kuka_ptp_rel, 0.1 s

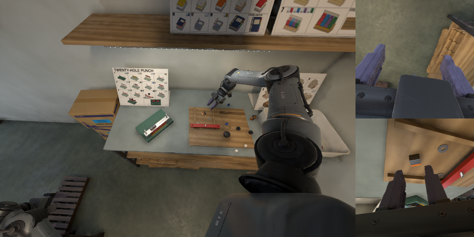R joints 56 87 -97 62 -44 43 16, 319 -669 87, 24 40 -88, -86 51 0, 33. L joints 34 6 -3 74 20 -109 15, 604 303 151, 0 0 -100, 58 -82 0, 94. Torso joints 575. Base. Camera 200 -57 814, 30 -44 -85, -82 -57 0

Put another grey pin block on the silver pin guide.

R: PTP_REL {A1 -0.98, A2 -0.54, A3 -0.09, A4 0.36, A5 1.85, A6 -0.29, A7 1.34}
